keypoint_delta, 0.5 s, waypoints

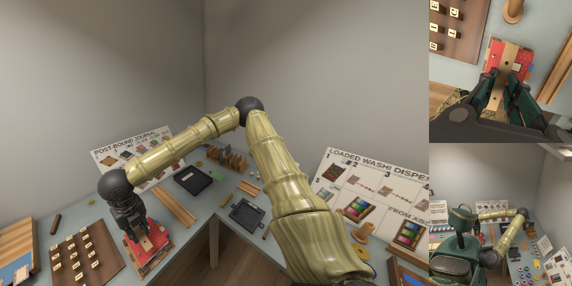R -271 526 285, -2 100 0, 65 1 76, 23. Base. Head -29 30. Camera 635, 0 50 87, 100 0 0

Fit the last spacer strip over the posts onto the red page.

R489504489504500504498500497 B500500500
